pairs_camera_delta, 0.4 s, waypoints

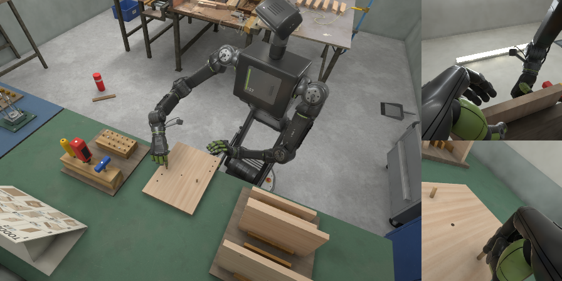R -209 111 1096, 6 86 51, 10 51 -86, 0, tips 21 44 80, 18 47 124, 6 43 75, -10 40 66, -22 39 60. L -9 57 1230, -86 33 -38, -5 70 71, 42, tips 15 -18 124, 20 -76 125, 4 -76 125, -12 -76 122, -27 -78 109. Base. Camera 1778, 6 -64 -77

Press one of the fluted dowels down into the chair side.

R: position x=+0 y=+13 z=+20 rotation rx=+0.4 ry=+0.0 rz=+0.0 thumb thumb_x=+0 thumb_y=+0 thumb_z=+0 index index_x=+0 index_y=+0 index_z=+0 middle middle_x=+0 middle_y=+0 middle_z=+0 ring ring_x=+0 ring_y=+0 ring_z=+0 little little_x=+0 little_y=+0 little_z=+0 | L: position x=+0 y=-1 z=+0 rotation rx=+0.3 ry=+0.2 rz=+0.2 grip=-1 thumb thumb_x=+0 thumb_y=+0 thumb_z=+0 index index_x=+0 index_y=+0 index_z=+0 middle middle_x=+0 middle_y=+0 middle_z=+0 ring ring_x=-1 ring_y=-1 ring_z=-1 little little_x=+0 little_y=+0 little_z=+0 | base forward=+0 left=+0 turn_left=+0.0
